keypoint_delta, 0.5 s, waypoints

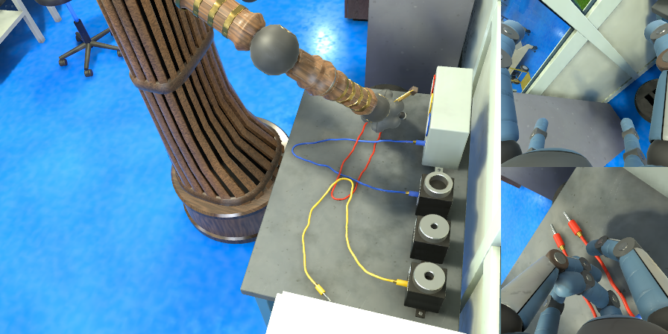R 268 1234 1086, 27 76 59, -32 65 -69, 0, tips 0 19 151, 17 0 179, 0 -24 109, -17 0 179. L 360 882 1552, 77 56 -30, -37 1 -93, 195, tips 0 110 179, 110 0 179, 0 -110 179, -110 0 179. Camera 1282, -12 80 59, 99 15 0

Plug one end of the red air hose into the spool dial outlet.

R514531527500497502498503496t500506493i500500500m500498504r501500500 L500500500
